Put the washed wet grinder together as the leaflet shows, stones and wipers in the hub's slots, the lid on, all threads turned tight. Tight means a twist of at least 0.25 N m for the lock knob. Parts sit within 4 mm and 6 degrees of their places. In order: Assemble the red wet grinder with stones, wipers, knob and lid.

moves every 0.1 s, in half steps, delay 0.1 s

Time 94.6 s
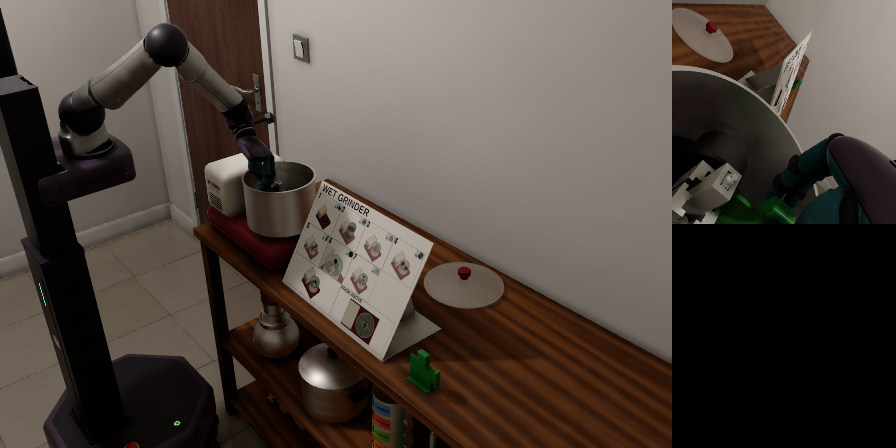C530 R445707675498597476564483425009t515533624i524558625m507558625r490543556l478542551e400602647

R496538500
R496536500
R496530500
R496518500
hold
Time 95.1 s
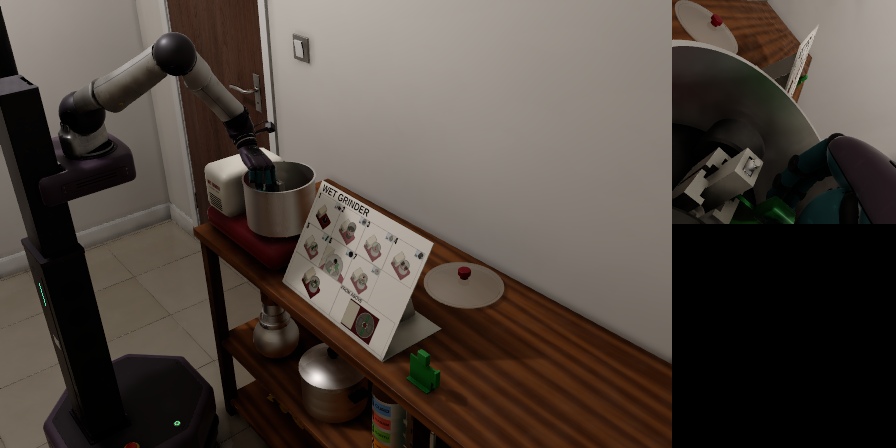C530 R445714675498597476564483425009t515533624i524558625m507558625r490543556l478542551e403607648

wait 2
Rt501508498i499497499m500497499
Rt500499500i500499500m500499500
Rt500498500i500502500m500502500
Rt500496500i500504500m500504500
Rt500493500i500509500m500510500r500499502l500499501
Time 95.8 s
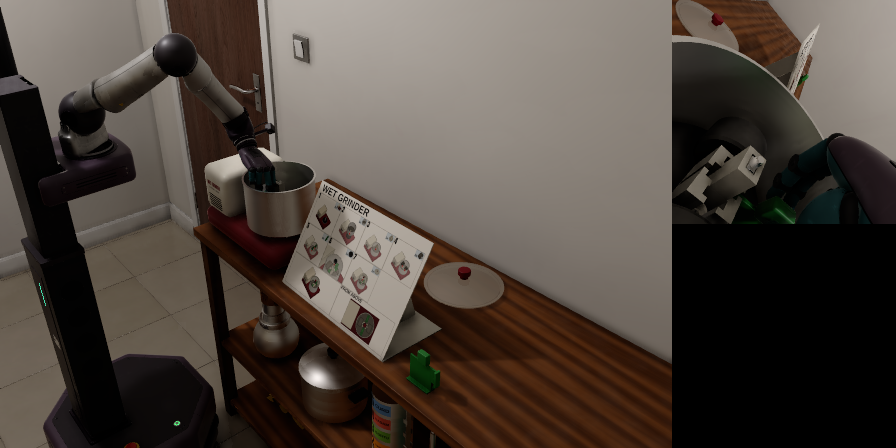C530 R445715675498597476564483425014t515531624i524560625m507560626r490543556l478542551e403607648

Rt500494500m500508500r500500504l501497503
Rt500498500r500499503l501498505
Rm500501500r500498506l500499503
R498478498l500500502
R498444500r500500503l500501503
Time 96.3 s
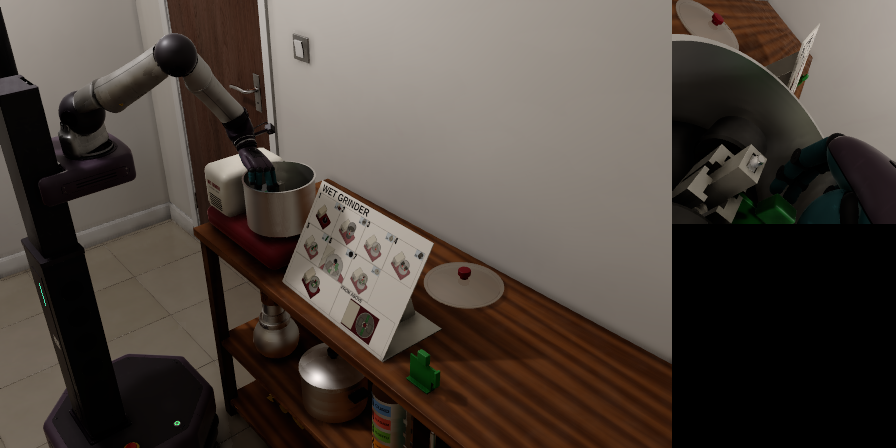C530 R445714675498597476564483425026t515526624i524568626m507568626r490541563l478539556e403606648

R500418500498494496500r500500502
R502412502498486488500r500500502l500500502e452440492
R504420500496478480500l500500501e450444490
R508428500496472472500e450448490
R508434500496468468500l501500501
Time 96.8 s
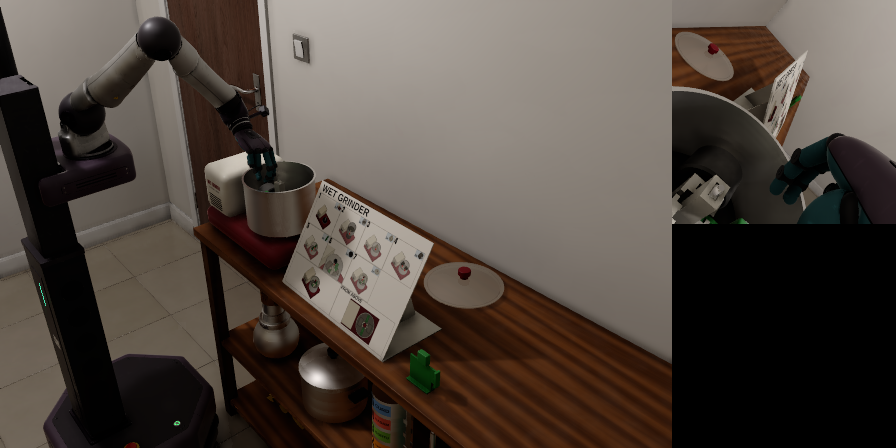C530 R446698675510596475569475432026t515526624i524568626m507568626r490541565l478540559e393595646

R508438500498464464500
R510444500498462462500
R510450498498458458500
R512454498500456456500e466480474
R512458498502452454500e472492464
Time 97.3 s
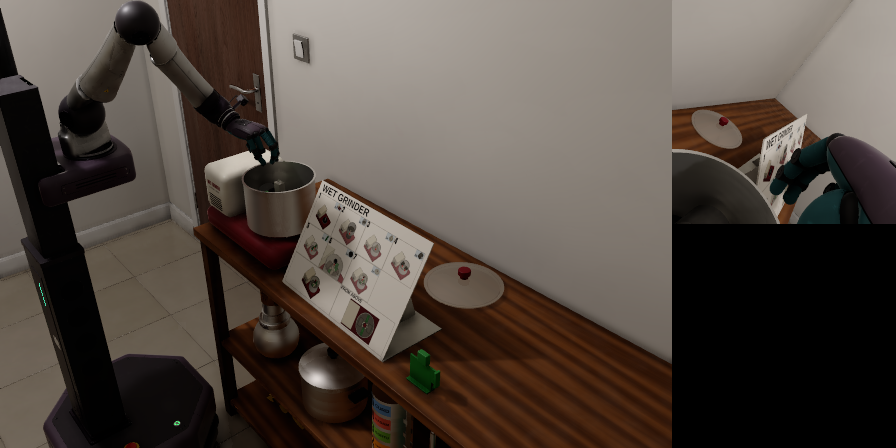C530 R450686675543588480575453454026t515526624i524568626m507568626r490541566l479539559e384586644

R514458498504452452500e476504454
R514460496506452452500e480514446
R512468498508460460500
R506480498506474476500
hold
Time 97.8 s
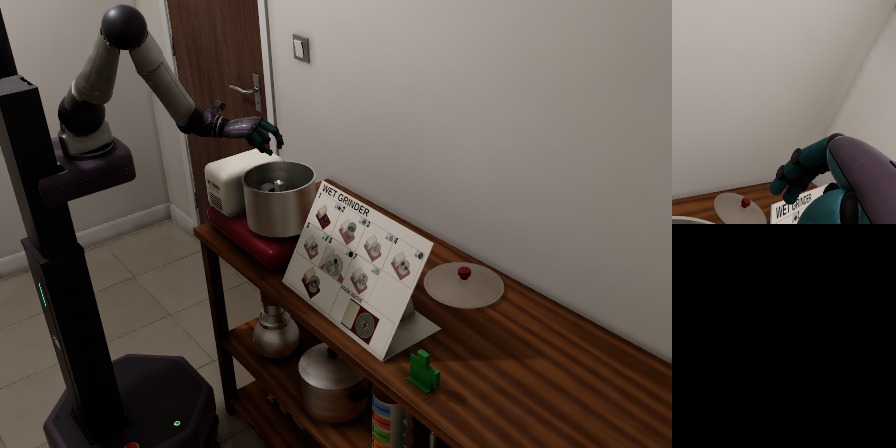C530 R454678675569572500569433474026t515526624i524568626m507568626r490541566l479540559e380588634

hold
R498498502500498498500
hold
hold
hold
B499496500
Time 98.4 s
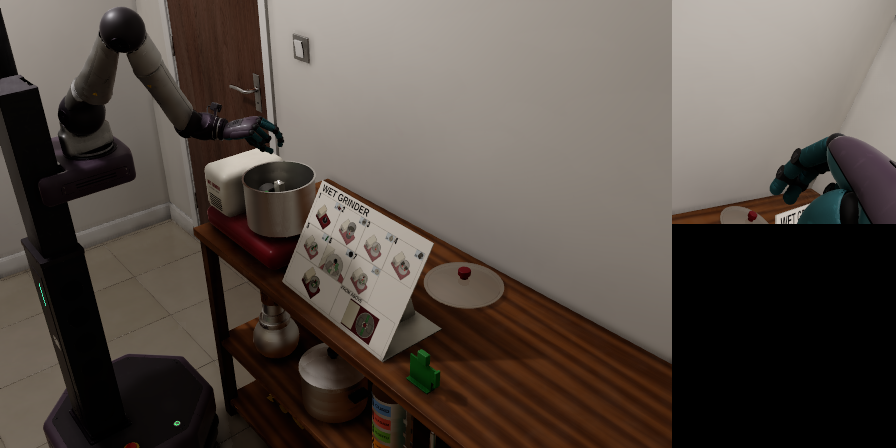C530 R454678675571571502569432475026t515526624i524568626m507568626r490541566l479539559e379588634

B497490500
B495483500
B494476500
B492469500
B490463500
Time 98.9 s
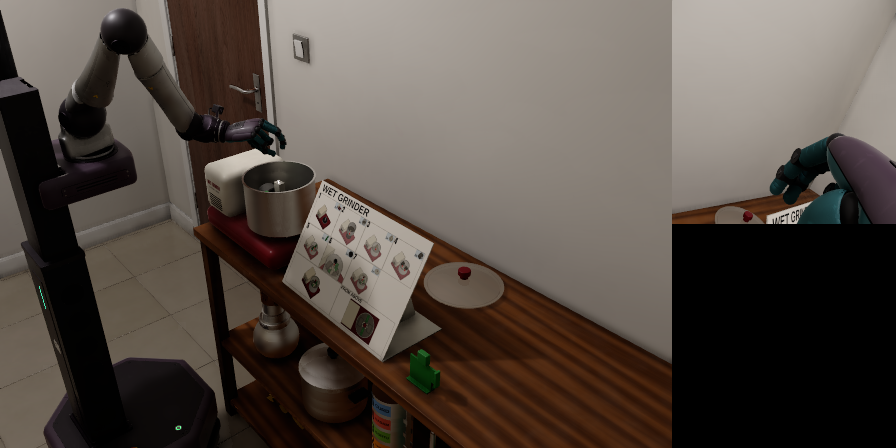C530 R458678668571571502569432475026t515526624i524568626m507568626r490541566l479539559e384588624

B488458500
B487452500
B486447500
B484443500
B483439500
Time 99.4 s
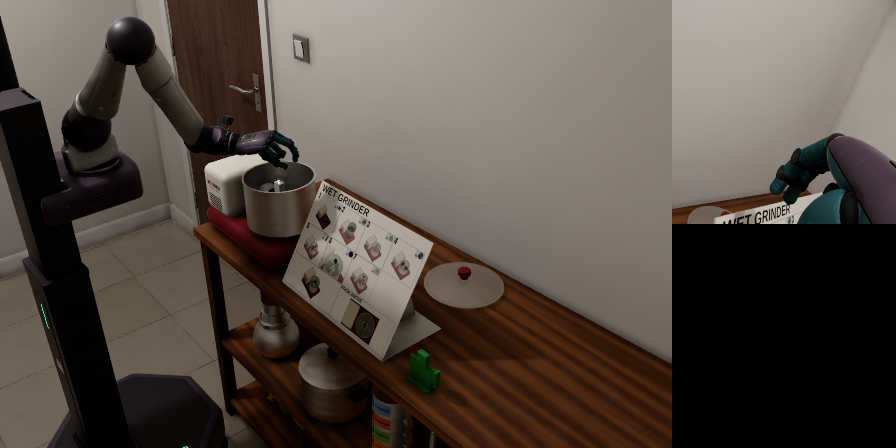C530 R469678644571571502569432475026t515526624i524568626m507568626r490541566l479539559e395588599

B483436500
B482433500
B481431500
B481430500
B481430499
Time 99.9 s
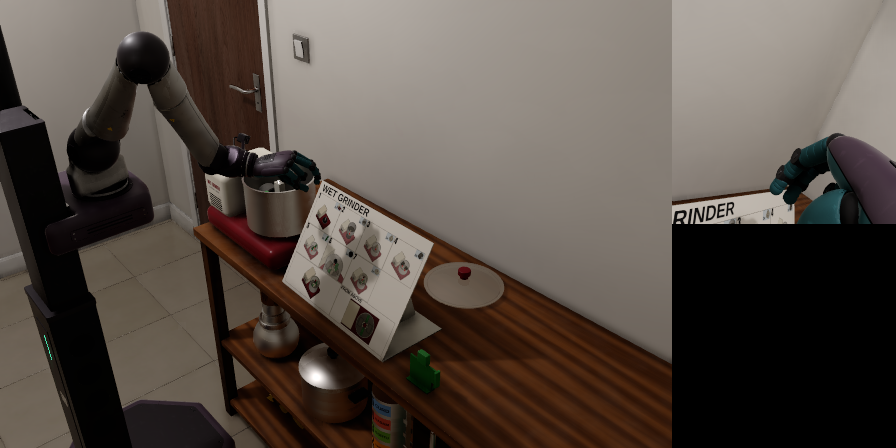C530 R484678609571571502569432475026t515526624i524568626m507568626r490541566l479539559e410588564

B481431499
B482432500
B482433500
B483436500
B483439500
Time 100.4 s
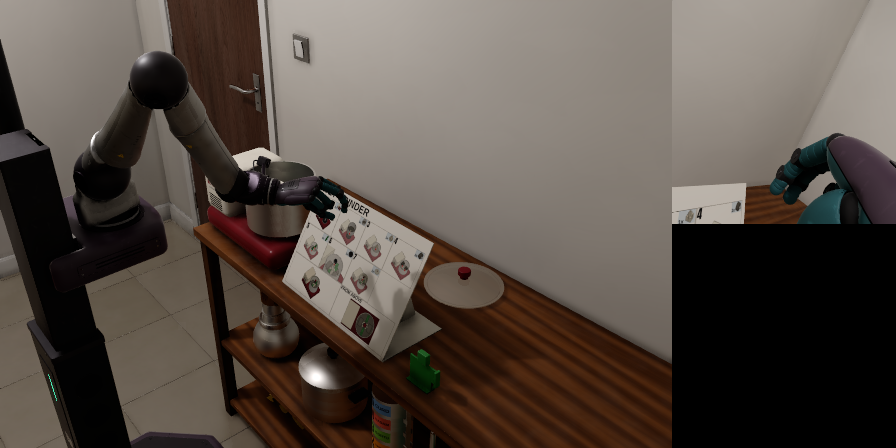C530 R499678574571571502569432475026t515526624i524568626m507568626r490541566l479539559e425588529

B484443500
B486447500
B487452500
B488457500
B490463500
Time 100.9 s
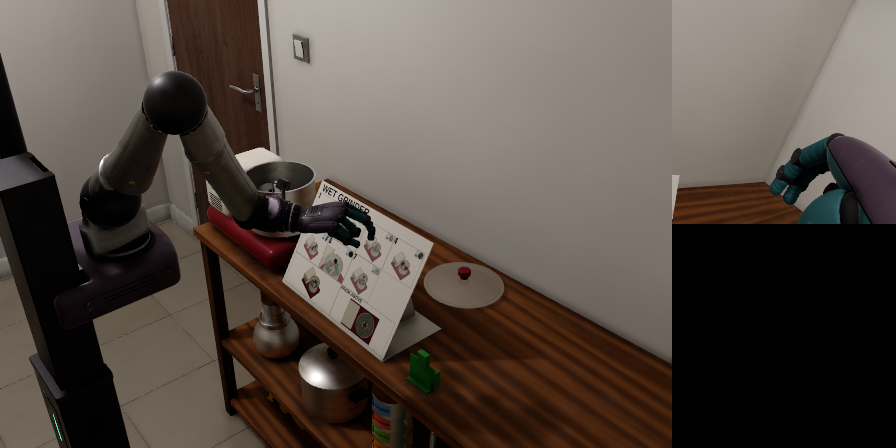C530 R511678546571571502569432475026t515526624i524568626m507568626r490541566l479540559e437588503

B492470500
B494477500
B496483500
B498490500
hold
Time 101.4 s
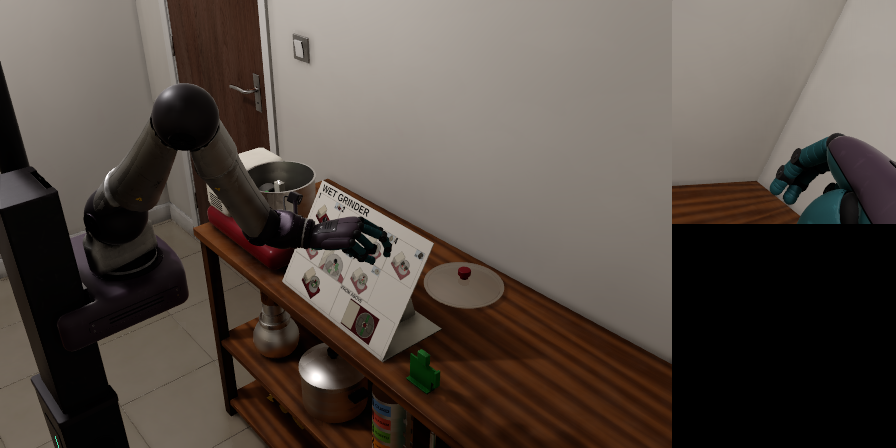C530 R517678534571571502569432475026t515526624i524568626m507568626r490541566l479540559e442588492

hold
R514522498490486502500t500497500i500502500m500502500
R534546492478472506500i500503500
R548564488468462506500
R550570490464460506500
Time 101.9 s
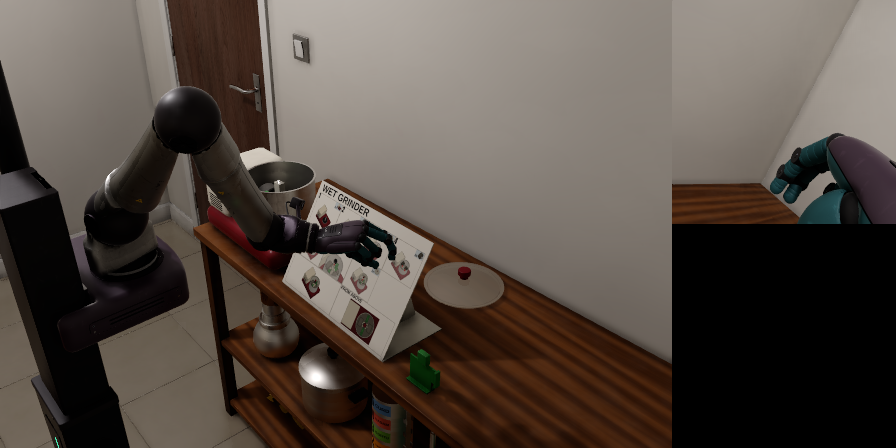C530 R521682533569572503572432486031t515524624i524570626m507570626r490541566l479539559e444591490

R546566492466458510500
R544562492470458516500
R542556490474460522500e504516484
R540554490476462526500
R540550490480462530500
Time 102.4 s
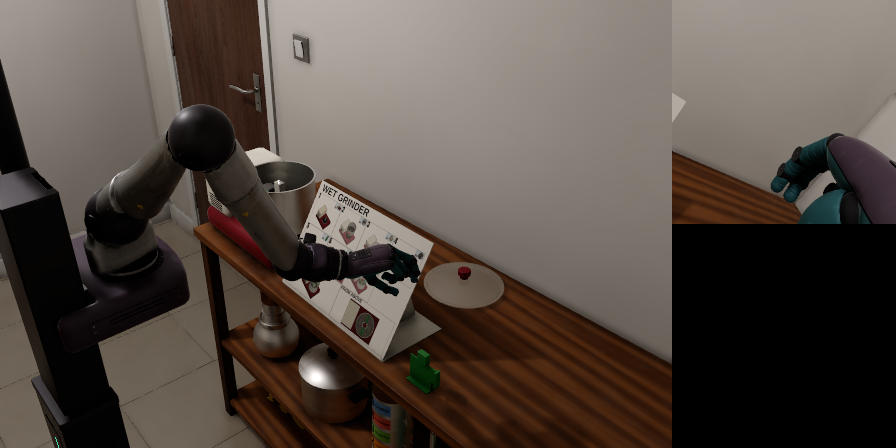C530 R531696531560580506577440523032t515523624i524571626m507570626r490541566l479539559e447596487

R538546492482464534500
R536542494486466540500
R534540496488466546500
R534536492490470552500
R532530488490474554500e496640396
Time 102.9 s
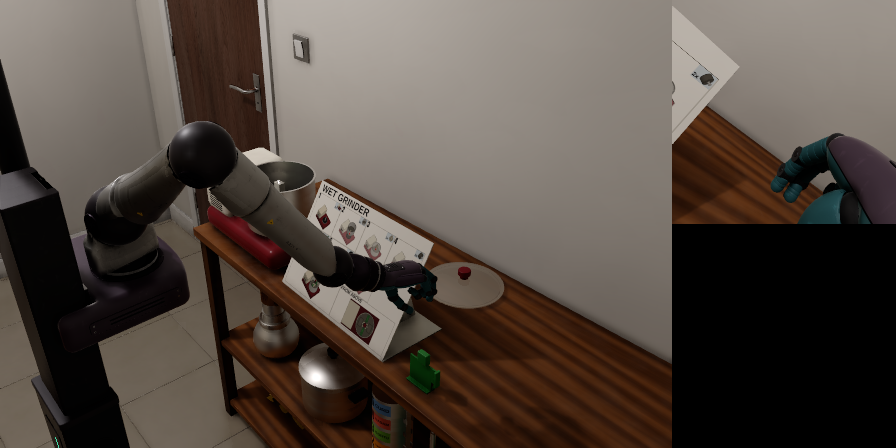C530 R538707531534594509580467550032t515523624i524571626m507570626r490541566l479539559e448606477

R530522484490478556500
R524518490492478554500
R512512498496484540500
hold
hold
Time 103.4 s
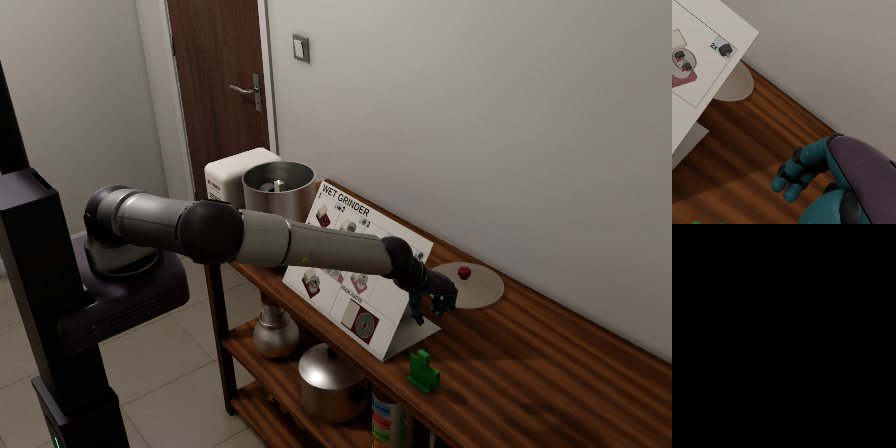C530 R542712529500600505578497562032t515523624i524571626m507570626r490541566l479539559e451626469

R496500500
hold
hold
R496532502
R496564502500502500500
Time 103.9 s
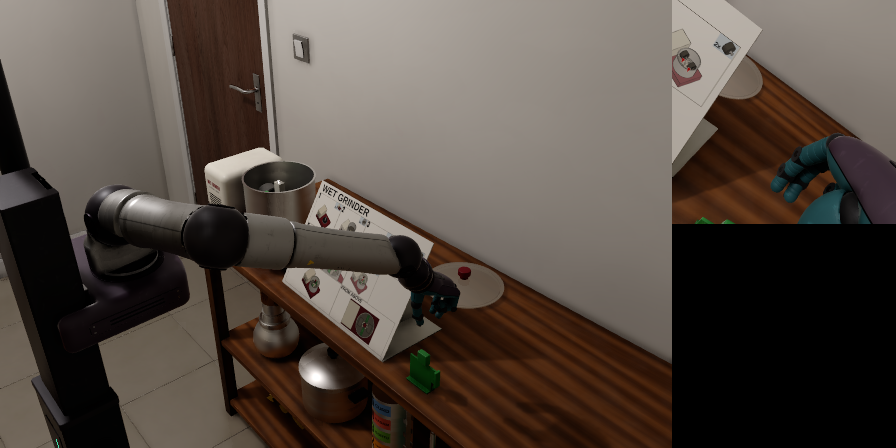C530 R542712529496600505577500563032t515523624i524571626m507570626r490541566l479540559e452627470

R494586504
R494588504
R492588504
R494586504e516558504
R494578504e514556504
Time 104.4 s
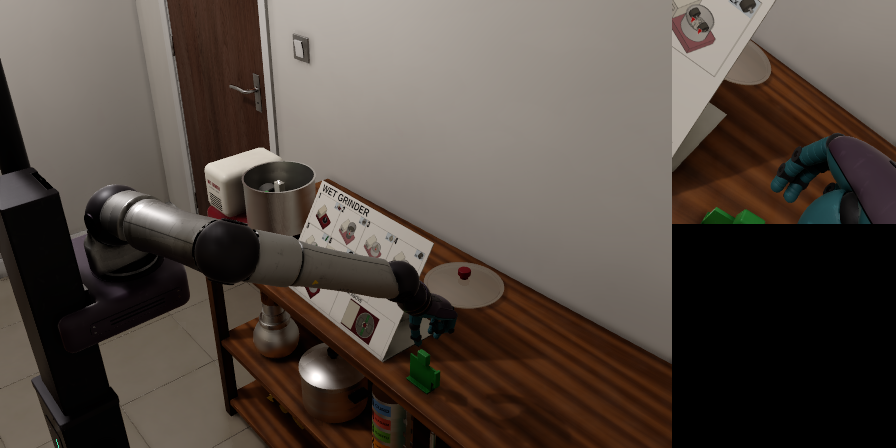C530 R542730529496600505578500563032t515523624i524571626m507570626r490541566l479539559e456637471

R494564504e510544504
R496540502e504526502
R496518502e504514502
Re500504500
hold
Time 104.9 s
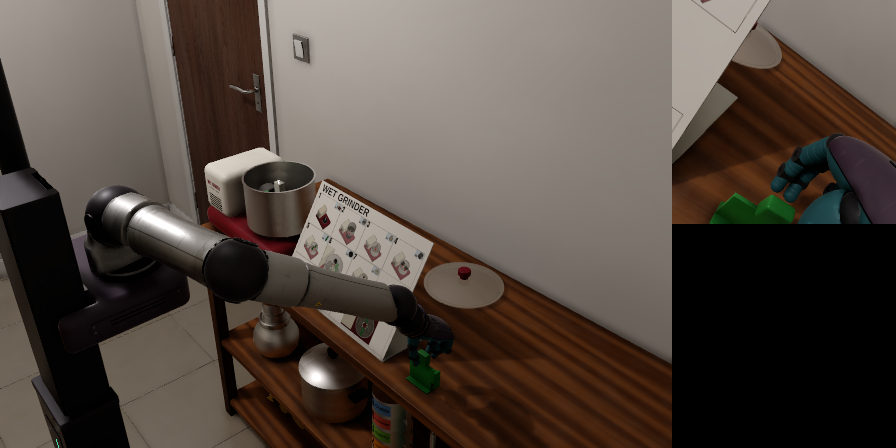C530 R541740530496600505578500563032t515523624i524571626m507570626r490541566l479539559e457644471

hold
R498498500
Rt500512500i500487500m500488500
hold
Rt500504500i499496499m499498499
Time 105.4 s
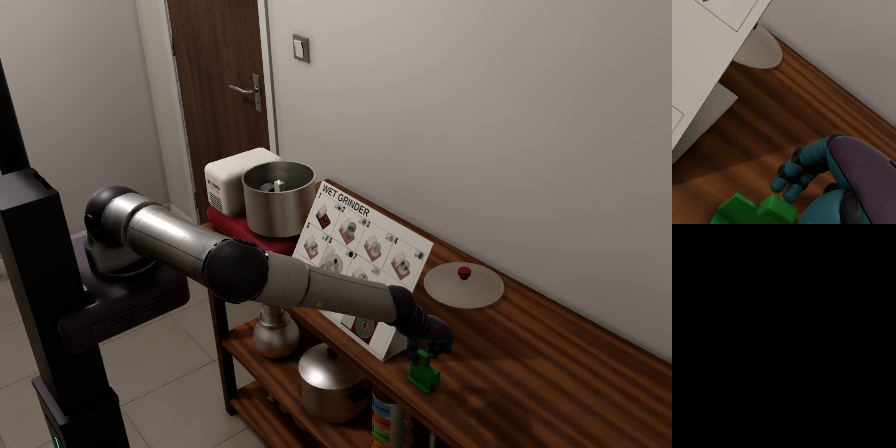C530 R541741530496600505578500563019t515529624i524564626m507563626r490541566l479539559e457644471

Rt501511497i498494498m499494497r500500499l500500499
Rt502520493i498490496m499490495r500500497l500500497
Rt504529487i498484494m499484493
R498486500t504533484i497483493m499484492r500500497l501500498
R498466500t504531485m499485493r500500497l501501498
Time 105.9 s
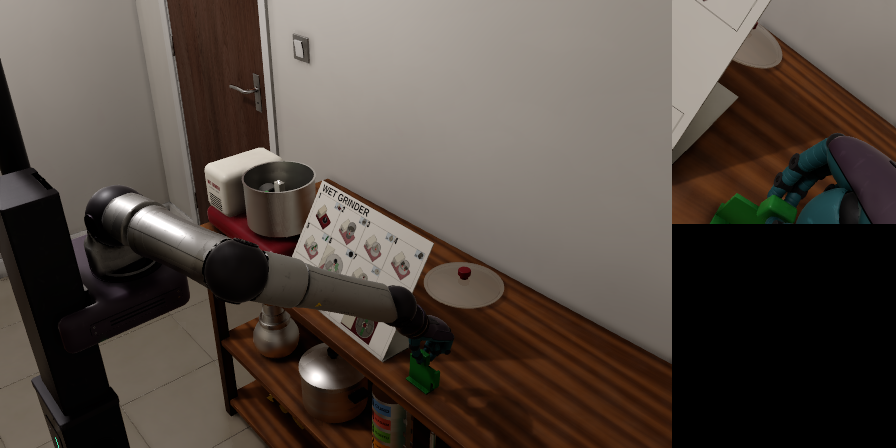C530 R541741530496600505578500563008t515536623i524559625m506559624r490541563l479540557e457643471

R498444500t504529487i497485494m500486494l501501498
R496426500t503527488i499485494m501487494r500500497l500500498
R496412500t503525489i499486494m501488494l500500498
R496398500t502522491i499487496m500489495r500501497l500500498e480440494
R498388500t502521492i498489496m499490495l500501498e476438494
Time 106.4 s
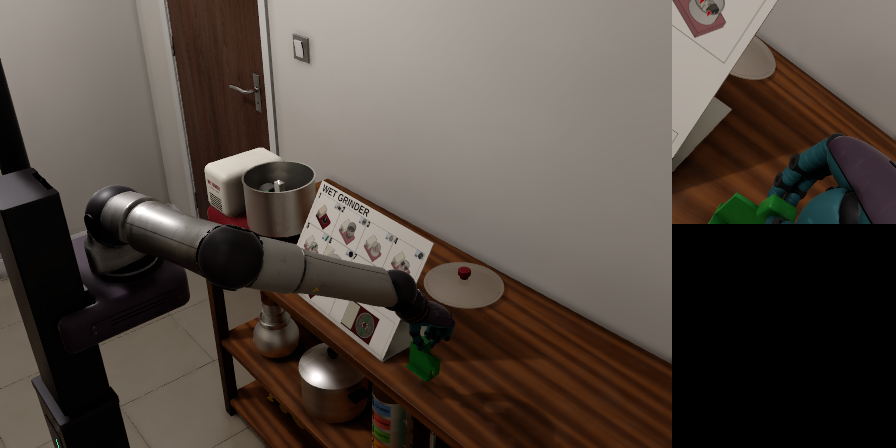C530 R541728530496600505578500563008t515536624i523559625m507559625r490541559l479540553e455633470

R498380502t502519493i498490497m499491496e474436496
R498376500t502517493i498491496r499501498l500501499e474434500
R496374500t501516494i499492497m499492496e474436502
R496372500r500501499e472438504
R498372500t502519493i499491497m500491496e474442506
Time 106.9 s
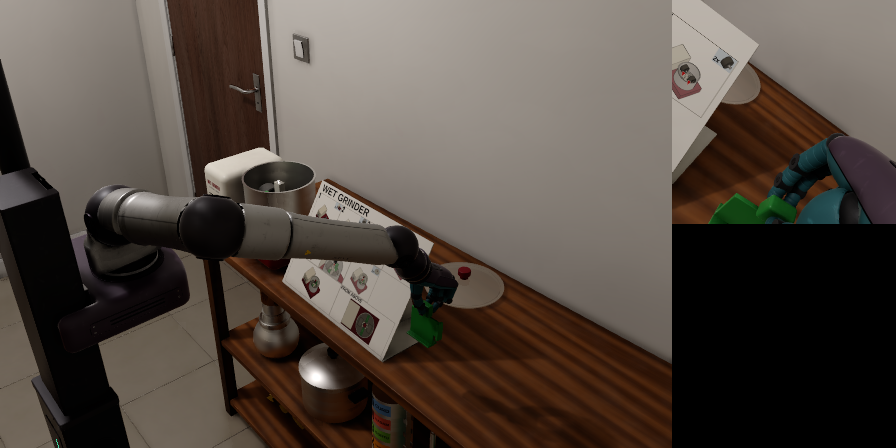C530 R541703530496600505578500562009t515535624i524559625m506559625r490542556l478542551e449619470

R498372500t502520492i498490496e474444508
R498372502m499490495e476448510
R496374502
R496374502t502521492
R496394500i498489496
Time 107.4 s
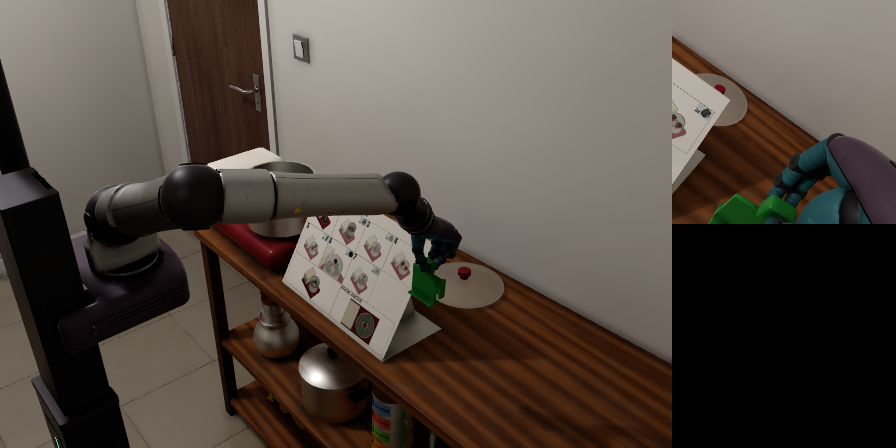C530 R541676530496600505578500563008t515535624i523559625m505559625r490542556l478542551e444608473

R496434500t502522491m500490495
hold
R498490502
R498496502
hold
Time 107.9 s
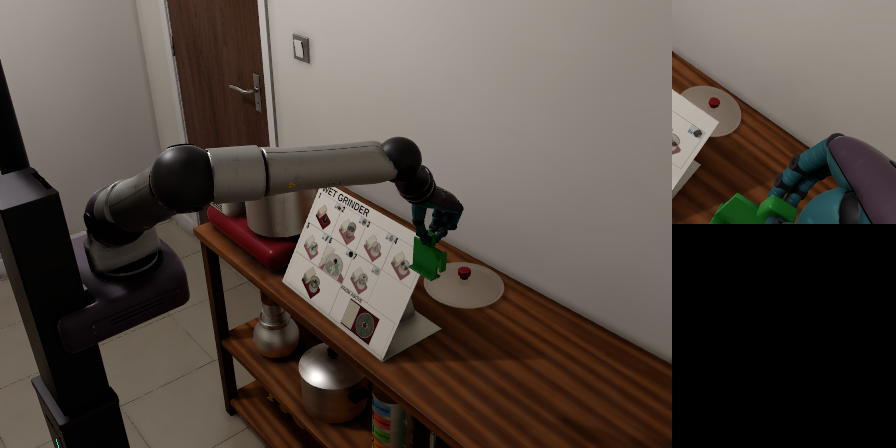C530 R541665530496600505578500563008t515535623i523559625m506559624r490542556l478542551e443605474

hold
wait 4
B503501500
B511507500
B523516500
B534525500
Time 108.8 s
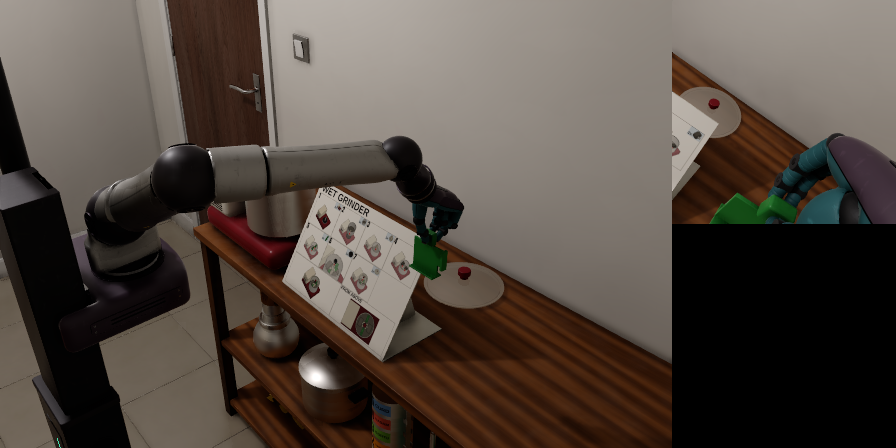C530 R542665532496600506578500562008t515535623i523559625m506559624r490542556l478542551e444604479

R500500512 B542531500
B547534500
Rt501521492 B549535500
B546533500
B540529500
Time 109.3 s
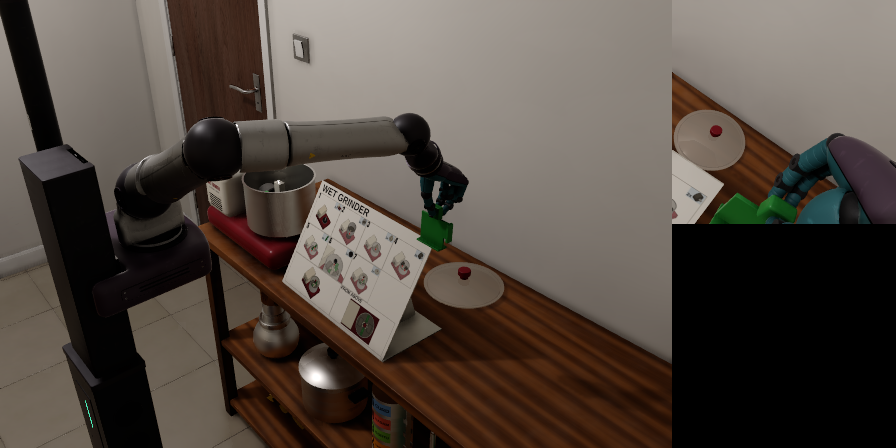C530 R550666562496600505578500563008t515535624i523559625m506559625r490542556l478542551e452604508

B532522500
B521515500
B509507500
hold
hold
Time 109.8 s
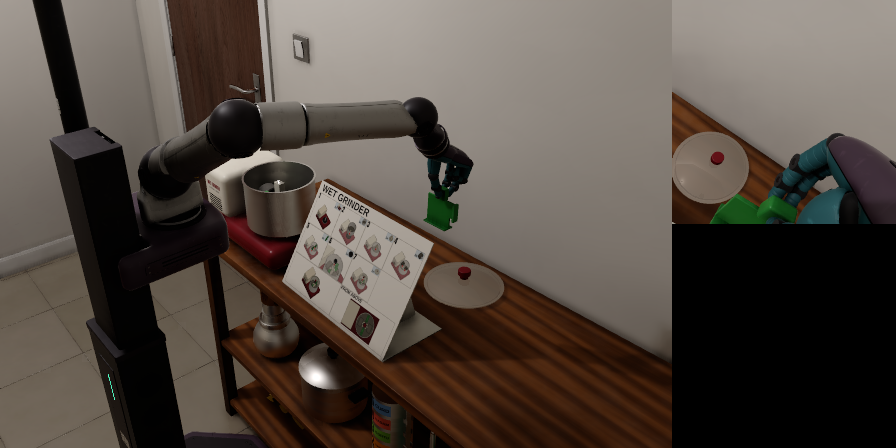C530 R554665577496600505578500563008t514535624i523559625m506559625r490542556l478542551e455604520

hold
hold
hold
hold
hold
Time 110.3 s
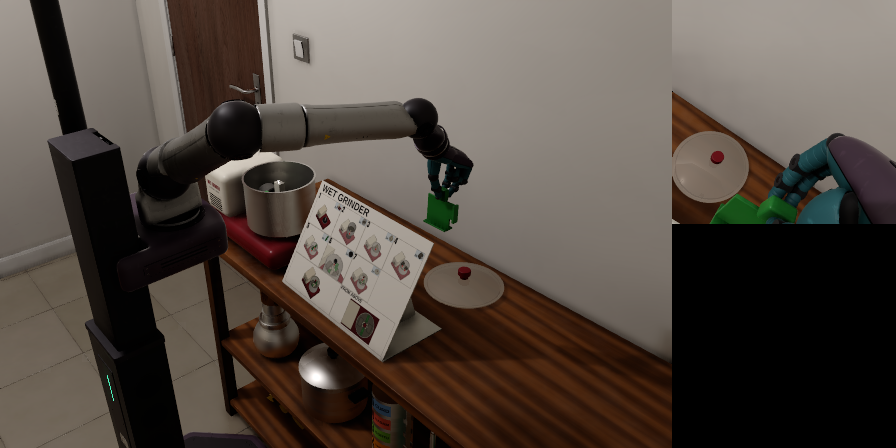C530 R554666576496600505578500563008t514535624i523559625m506559625r490542556l478542551e455605520

R468498538500514500500
R438498576500530500500
R412498606500540498500
R404500612500544498500
R404502610500546498500e438374632
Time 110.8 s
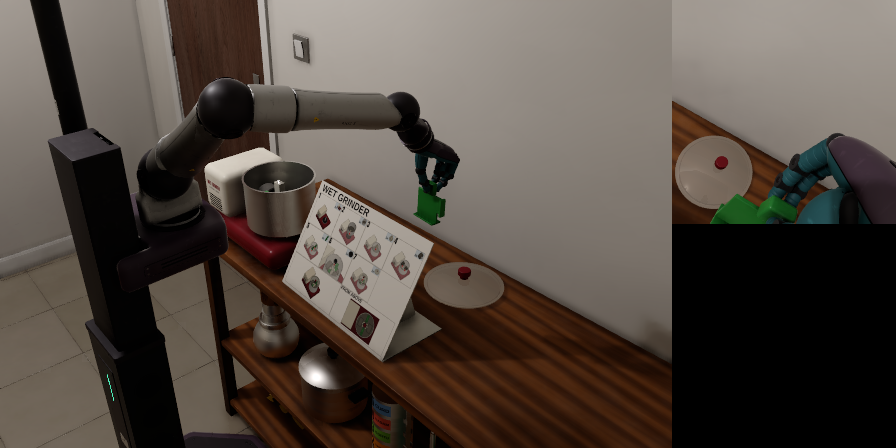C530 R545665589497600506587500549008t514535624i523559625m506559625r490542556l478542551e448587531

R406502610500546500500
R406502610500546500500
R406500612500546498500
R406498612502546498500
R406496612502546498500e442466614
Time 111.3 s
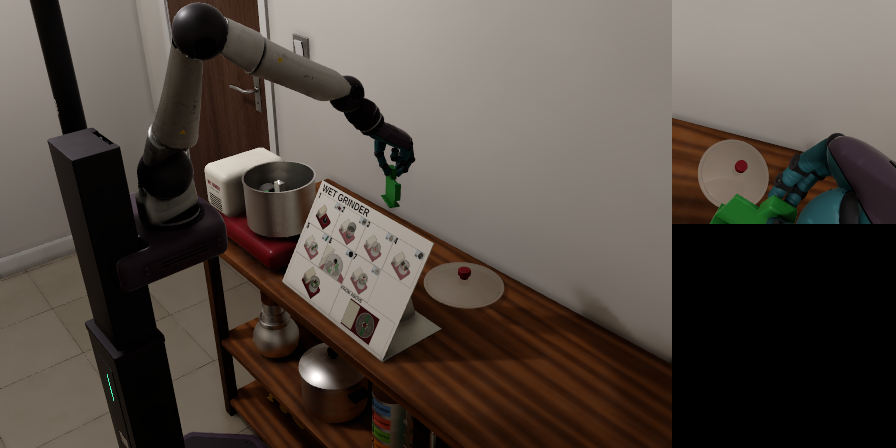C530 R526667612500600506598499519008t514535624i523559625m506559625r490542556l478542551e434567565

R406496610502546498500e462482582
R408498608500546498500e486494562
R410500610500546498500e508502554
R410502610500546498500t501520492i499490496e528510554
R408506612500546498500
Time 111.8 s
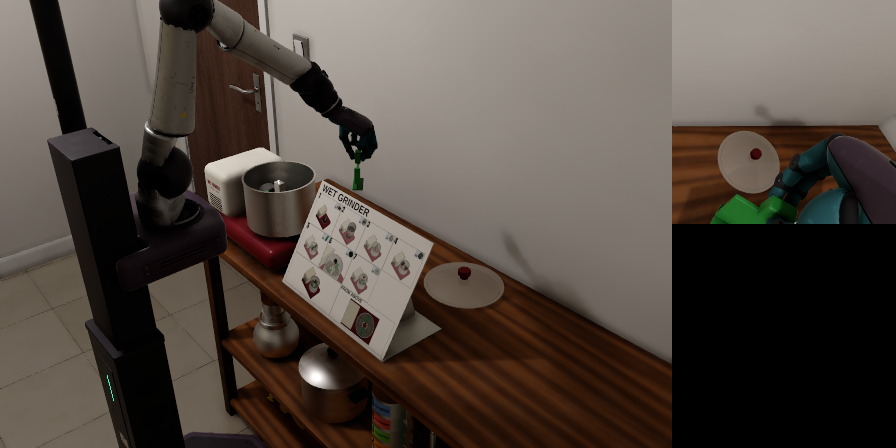C530 R508666633503600506599498489008t514535624i523559625m506559625r490542556l478542551e430565577

R408508612500546498500
R408514610500546500500
R408516608500546500500
R410520606498544500500e554550608
R412526606498542500500e546558616
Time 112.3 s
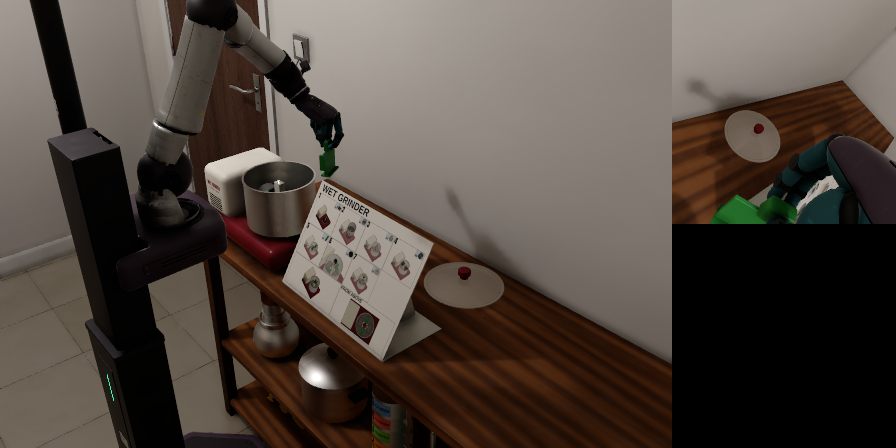C530 R488669659506600505589497454008t514535624i524558625m506559625r490542556l478542551e441572597

R416532600498540500500e536564618
R424538592500538498500e522566616
R430544584500534500500e514568608
R438548576500532500500e506570602
R446552570500528500500e502570596
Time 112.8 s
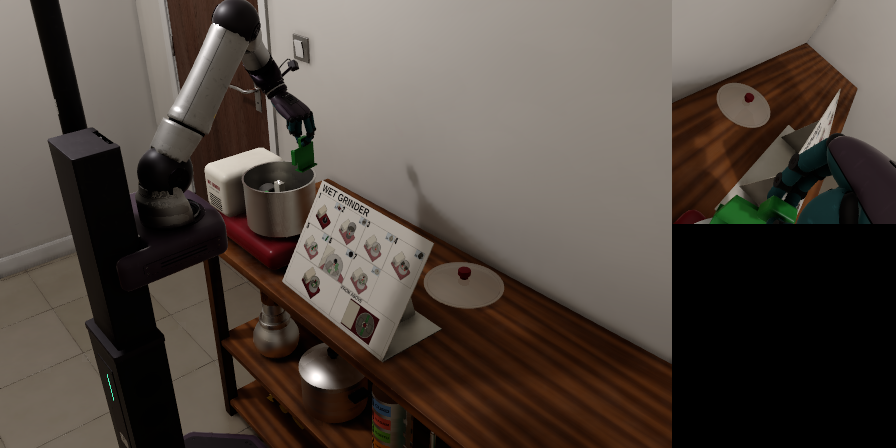C530 R471677680507600502572496431008t514535624i524558625m506559625r490542556l478542551e446586620

R454554562500524500500
R474558548500516500500
R494556530
R506540514
hold
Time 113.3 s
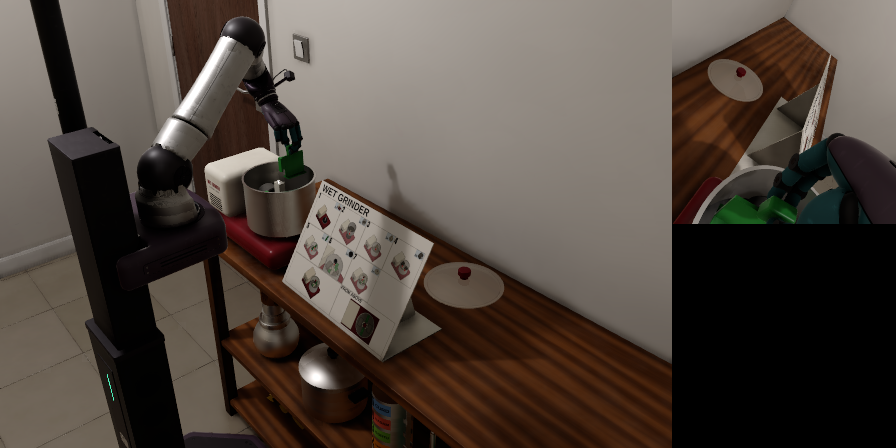C530 R465687691507600500562495422008t514535624i524558625m506559625r490542556l478542551e446596633

Rt502521492
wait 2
R500498496
R502500496502502500500
R506512490510506508500
R512528486520508516500
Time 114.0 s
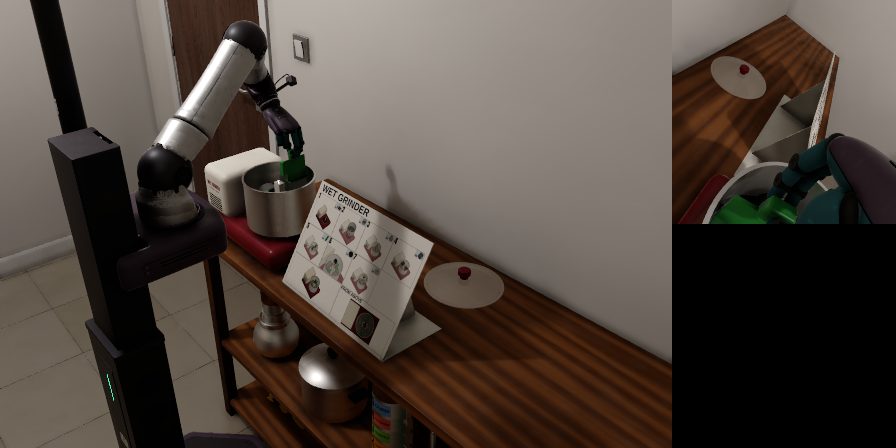C530 R466690692507600501562496422008t514535624i524558625m506559625r490542556l478542551e447598634

R514546480526506520500e544496460
R512556478526504520500e546502462
R504556482518502514500
R500550488
R496536496
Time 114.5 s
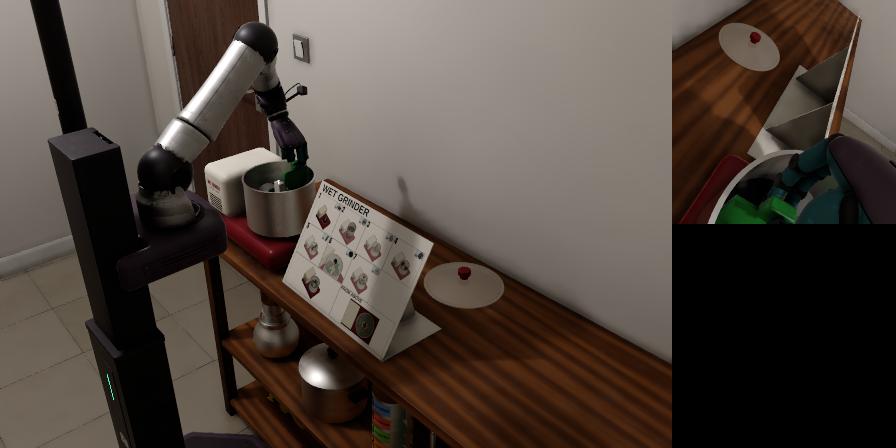C530 R468700689496599516558515420008t514535624i524558625m506559625r490542556l478542551e455598628

R496522498
R496510500
R496504500
R498502500
R500502498t503520492
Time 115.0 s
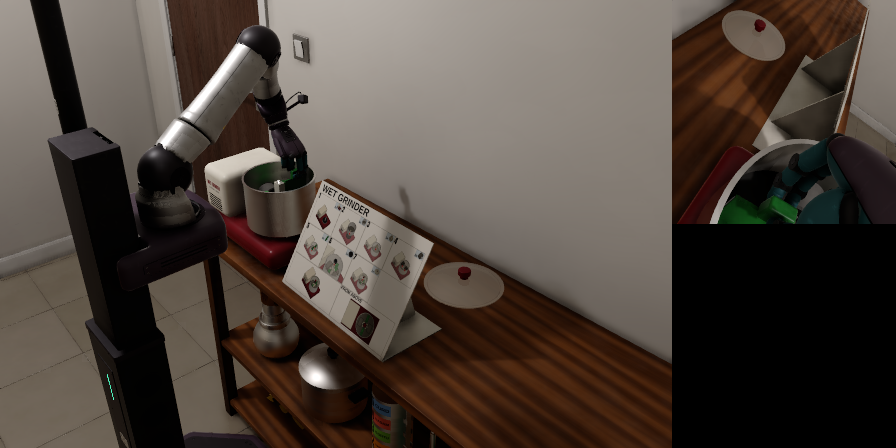C530 R467705690495598517558516420008t514535624i524558625m506559625r490542556l478542551e455600629

R504502494
R506500490
R506500488
R506498488
R500498496492500494500
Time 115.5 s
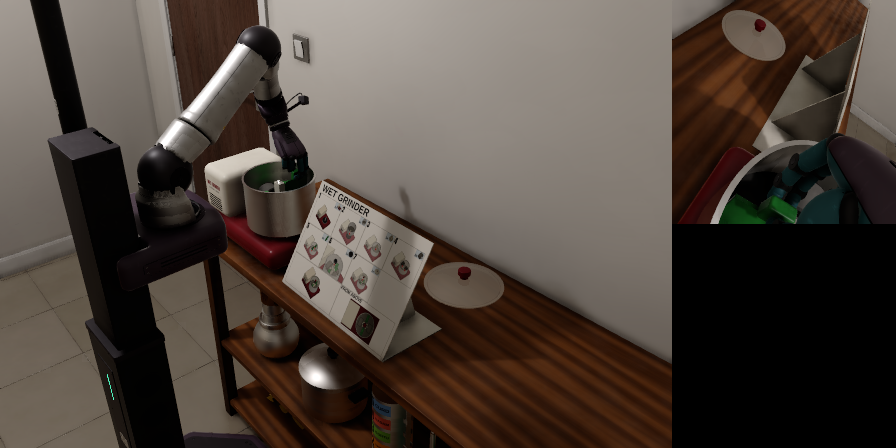C530 R468705689495598517558516420008t515535624i524558625m506559624r490542556l478542551e455599629

R494498504484500488500
R486500512478500484500
R486502516478500482500t502521492i498488496m500489495
R488504512484500486500e478532542
R490504510490500490500e488526528
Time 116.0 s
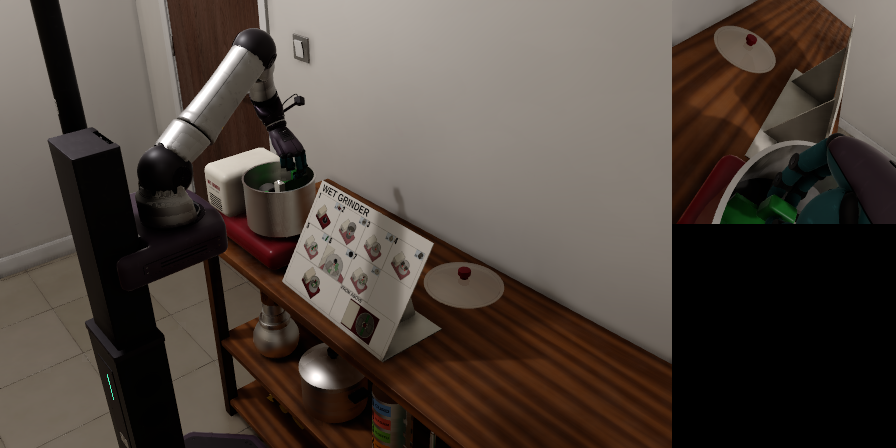C530 R466706690504600505559502419008t515535624i524559625m507559625r490542556l478542551e450604637

hold
Rt502520492i498490496m499490495
hold
Rt502519493m499490496
hold
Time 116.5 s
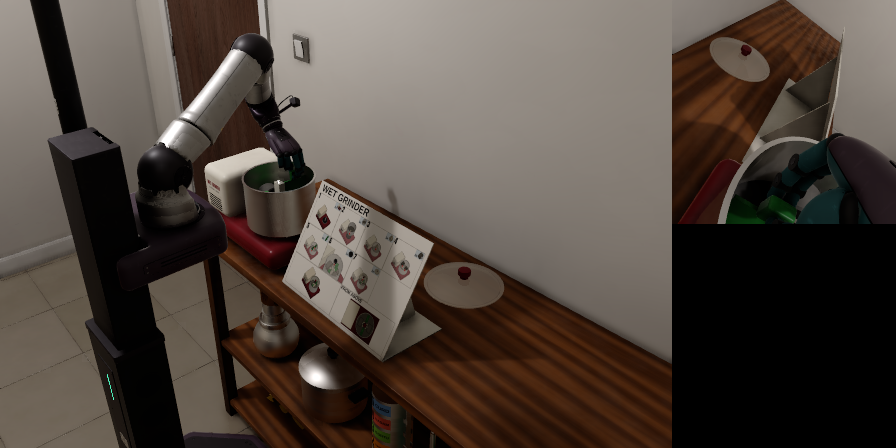C530 R466706691507600502559497419008t515535624i524558625m507559625r490542556l478542551e450606639

hold
hold
hold
R500498496t502518494i498491497
R502498496m499491496
hold
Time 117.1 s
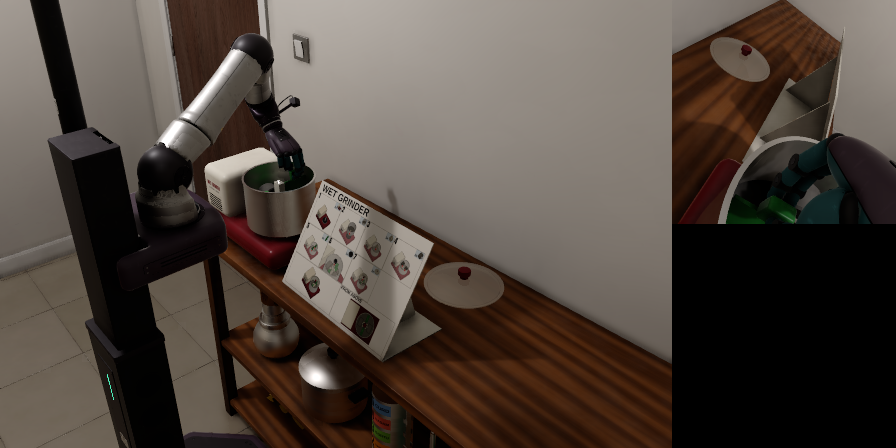C530 R466706691507600502559497419009t515535624i523558625m507559625r490542556l478542551e450606639

Rt502517494i499492497
R500498496
Rt501516494m499492496
hold
R500504496
R500514498t502517494
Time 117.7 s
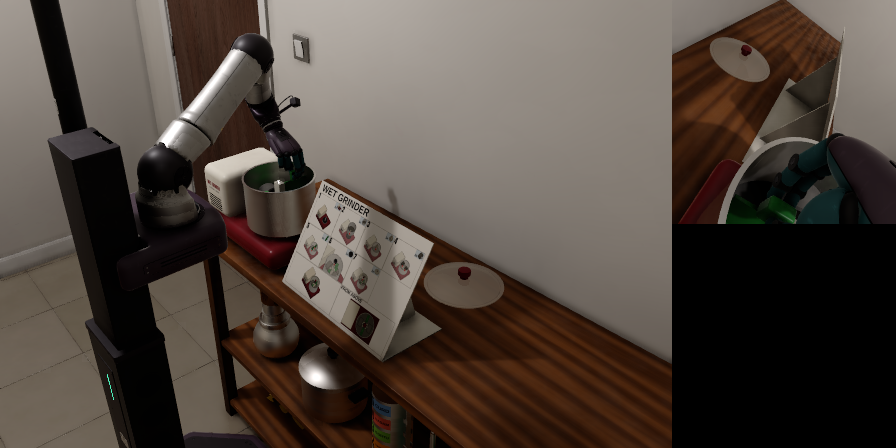C530 R466706691507600502559497419009t515534624i524558625m506558625r490542556l478542551e450606639

R502524498t502518494i498491497m499491496
R502534498t502519493
R500536498
R500532498
R500524496
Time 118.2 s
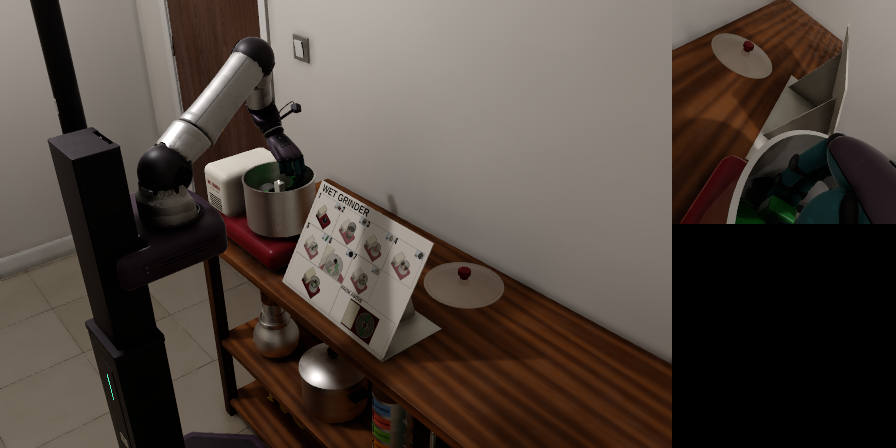C530 R466712691507600502559497419009t515535624i524558625m506558625r490542556l478542551e450610641

R500512496
hold
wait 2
Rt501509497i499495498m500495498
Rt500499500i500499500m500499500
Rt500498500i500502500m500502500
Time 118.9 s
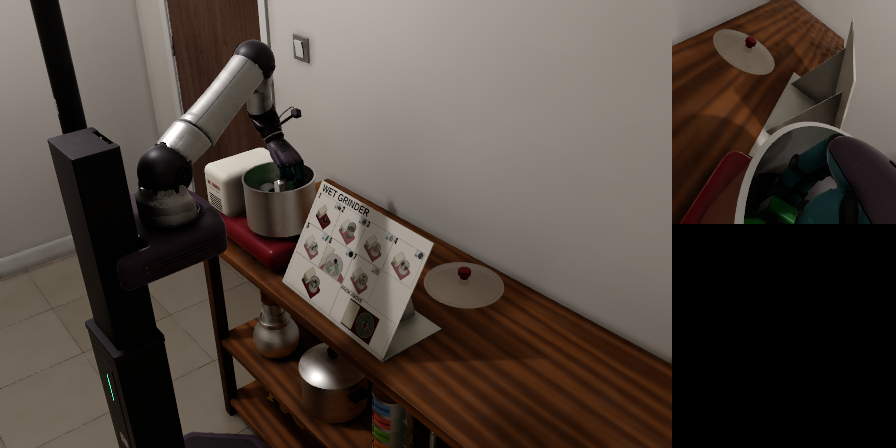C530 R466715691507600502559497419010t515533624i523559625m506559625r490542556l478542551e450611641

Rt500497500i500505500m500504500
Rt500494500i500508500m500508500r500499502l500499501
Rt500494500i500507500r500497503l500498504
Ri500504500r500499506l500499503
Rt501499500r500499504l501499505
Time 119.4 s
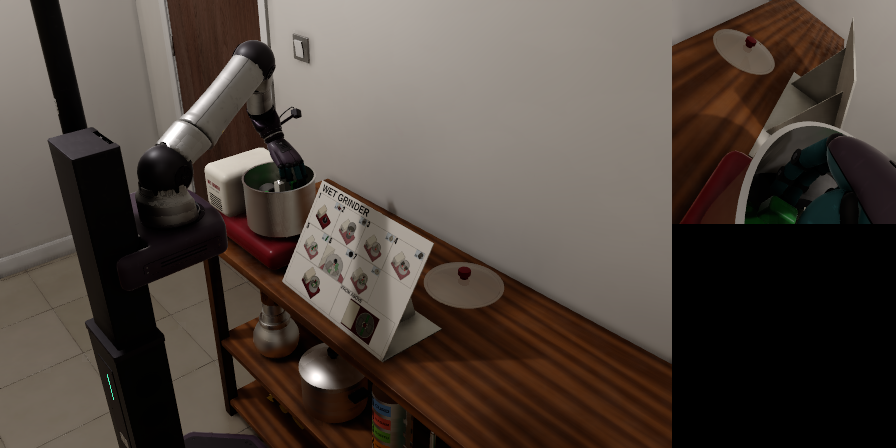C530 R466715691507600502559497419025t514526624i523567625m506567625r490540560l478540554e450611641

R500480498
R500444498r500500502l501499504e500474484
R504416498500492500500r500500502l500500502
R512408498500482500500r500500502l500500502
R520414500500470500500r500500502l500500501
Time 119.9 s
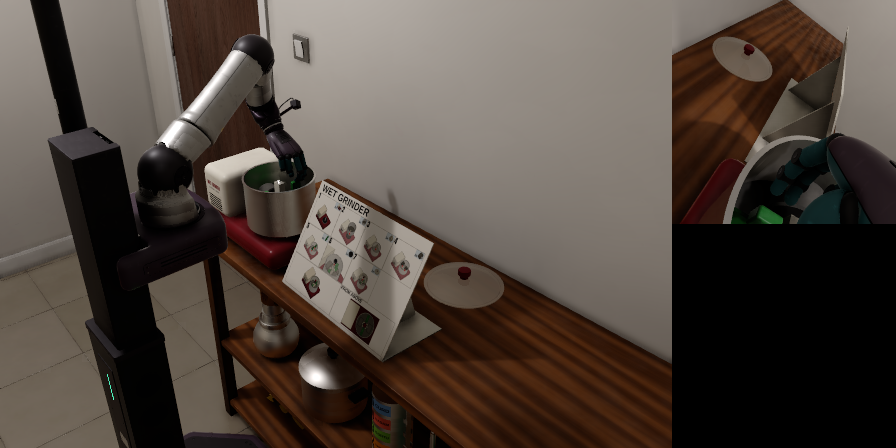C530 R467704691507600502562498422026t515526624i523567625m506567625r490540564l479539559e449604637

R526422502500460500500
R530424504500454500500r500500501
R530426504500452500500e502450450
R532430504500448500500e504454446
R538436504500442500500e506454442
